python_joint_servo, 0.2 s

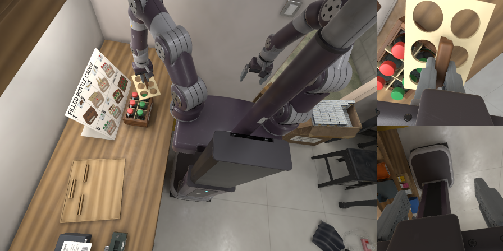R joints -13 6 22 126 0 26 13, 326 -126 334, 0 0 -100, 0 -100 0, 94. L joints 43 41 20 105 3 14 -16, 327 433 194, 1 -1 -100, 49 -87 1, 15. Torso joints 882. Base. Camera -310 213 1019, 43 -6 -90, 11 -99 12
right.servo_j([-0.229, 0.113, 0.381, 2.200, -0.001, 0.449, 0.229])
right.gripper.move(0.094)
left.servo_j([0.746, 0.716, 0.341, 1.839, 0.046, 0.241, -0.281])
left.gripper.move(0.015)
torso.move(0.882)
base.move(0.000, 0.000, 0.000)

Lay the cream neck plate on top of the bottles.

right.servo_j([-0.229, 0.114, 0.381, 2.199, -0.002, 0.449, 0.231])
left.servo_j([0.846, 0.675, 0.375, 1.906, -0.003, 0.187, -0.481])
left.gripper.move(0.000)
